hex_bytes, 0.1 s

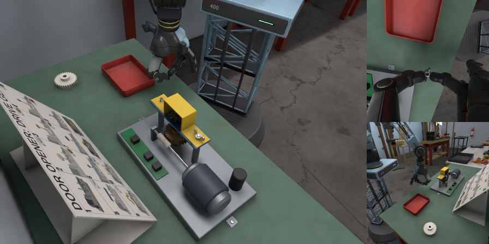R -13 588 714, 0 100 0, 69 0 73, 8, tips 0 -18 158, 30 99 175, 0 13 160, -30 94 176. Camera 676, 5 75 66, 100 -7 0

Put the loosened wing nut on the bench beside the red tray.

87788E8A67F78038AAFFF800800800800800800800800800800800800
